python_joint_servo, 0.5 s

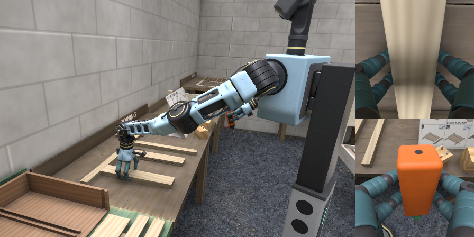R joints -32 34 16 128 60 -47 62, 438 -271 971, 71 41 -58, 50 -87 0, 34, tips 19 -22 128, 19 28 132, -19 28 132, -19 -22 129. L joints 48 28 -41 33 50 -72 -68, 554 394 799, 1 -1 -100, -46 89 -1, 52, tips 19 33 130, 19 -35 131, -19 -35 131, -19 33 131. Torso joints 794. Base. Camera -235 938 1376, 64 -70 -31, -73 -68 4
right.servo_j([-0.553, 0.600, 0.272, 2.235, 1.047, -0.815, 1.090])
right.gripper.move(0.034)
right.move_thumb(0.019, -0.022, 0.128)
right.move_index(0.019, 0.028, 0.132)
right.move_middle(-0.019, 0.028, 0.132)
right.move_ring(-0.019, -0.022, 0.129)
left.servo_j([0.836, 0.491, -0.708, 0.569, 0.873, -1.253, -1.193])
left.gripper.move(0.052)
left.move_thumb(0.019, 0.033, 0.130)
left.move_index(0.019, -0.035, 0.131)
left.move_middle(-0.019, -0.035, 0.131)
left.move_ring(-0.019, 0.033, 0.131)
torso.move(0.794)
base.move(0.000, 0.000, 0.000)

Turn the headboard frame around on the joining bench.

right.servo_j([-0.554, 0.601, 0.273, 2.237, 1.047, -0.817, 1.091])
right.gripper.move(0.020)
right.move_thumb(0.018, 0.014, 0.107)
right.move_index(0.018, -0.029, 0.086)
right.move_middle(-0.020, -0.029, 0.086)
right.move_ring(-0.020, 0.029, 0.086)
left.servo_j([0.841, 0.480, -0.715, 0.552, 0.861, -1.247, -1.186])
left.gripper.move(0.066)
left.move_thumb(0.019, 0.044, 0.130)
left.move_index(0.019, -0.046, 0.131)
left.move_middle(-0.019, -0.046, 0.131)
left.move_ring(-0.019, 0.044, 0.131)
